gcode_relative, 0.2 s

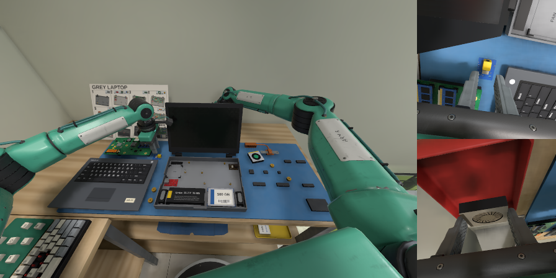R 808 -156 872, 17 63 -76, -97 25 0, 59. L 645 119 867, 0 -1 -100, -97 25 0, 23. Base. Camera 139 -19 1339, 73 -17 -66, -23 -97 0

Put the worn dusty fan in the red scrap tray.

T1 G91 G1 X-1.2 Y-1.7 Z-19.2 A0.0 B0.0 C0.0 S48.9
